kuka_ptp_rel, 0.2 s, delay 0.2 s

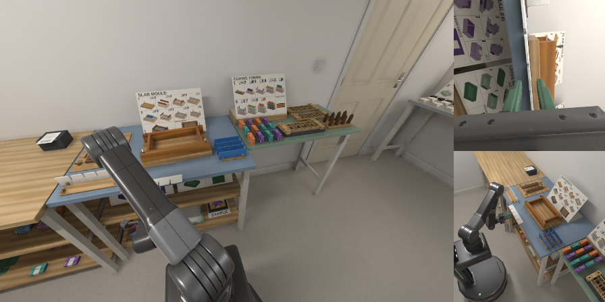R joints -34 73 126 -144 105 101, 480 191 852, 100 -2 0, 0 0 100, 24. Torso joints 437. Base. Camera -86 -21 1490, 76 -21 -62, -26 -97 0

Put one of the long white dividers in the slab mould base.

PTP_REL {A1 1.24, A2 0.01, A3 -1.49, A4 -1.26, A5 -0.47, A6 -0.73}
